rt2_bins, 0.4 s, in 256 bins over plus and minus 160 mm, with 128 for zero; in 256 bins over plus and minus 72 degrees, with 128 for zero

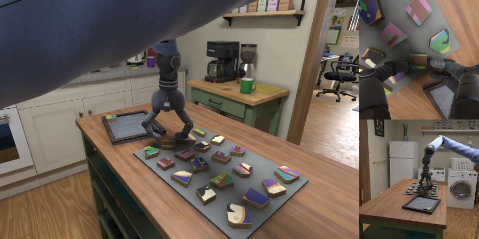R 666 -44 47, -1 3 -100, -71 70 3, 46, tips 0 -35 159, 15 34 160, -15 34 161. Base. Camera 259 -584 403, 60 70 -39, 76 -65 0

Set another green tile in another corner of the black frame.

0 128 127 124 128 128 128 177 128 128 128 128 128 128 128 128 128 128 128 128
